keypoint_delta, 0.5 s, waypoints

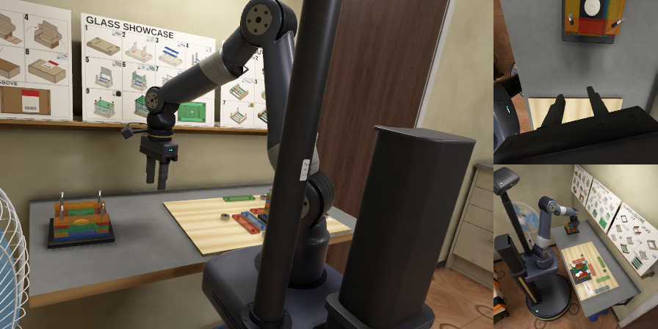R -209 315 875, -1 100 0, -74 -1 67, 44. Base. Camera 463, 3 26 97, 99 -14 0

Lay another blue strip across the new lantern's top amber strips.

R664513606516501524489501479 B500500500
